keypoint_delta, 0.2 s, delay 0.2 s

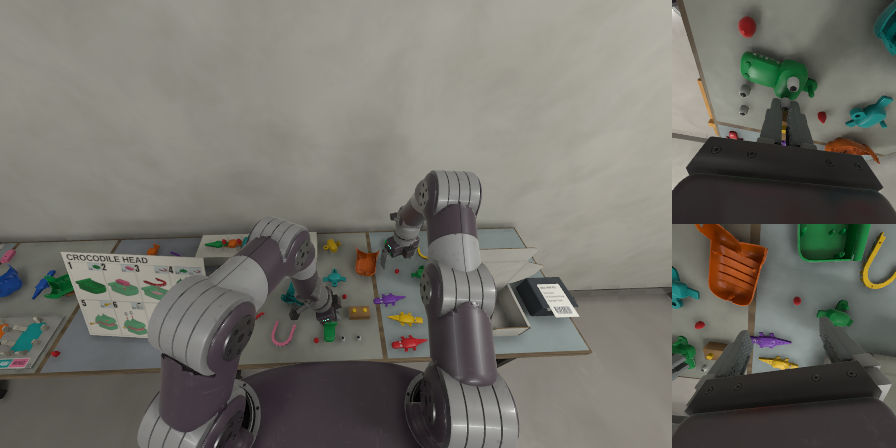R 212 772 499, 0 100 1, 92 -1 40, 94. L -3 841 330, 31 95 5, -16 0 99, 13. Base. Head -2 49. Camera 894, 0 76 65, 100 0 0

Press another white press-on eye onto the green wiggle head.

R500499499 L500503499502499488498499513 B500500500
